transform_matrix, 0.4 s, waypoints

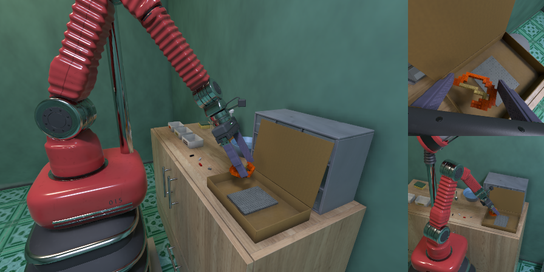R 264 510 851, 40 36 -85, 67 -74 0, 98. Camera 743 125 1164, -85 40 -33, 42 91 1
matrix: 0.628 0.670 0.396 0.264 0.566 -0.742 0.359 0.510 0.534 -0.002 -0.845 0.851; gripper: 0.098

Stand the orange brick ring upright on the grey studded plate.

matrix: 0.702 0.454 0.548 0.317 0.365 -0.891 0.271 0.500 0.611 0.010 -0.791 0.841; gripper: 0.088
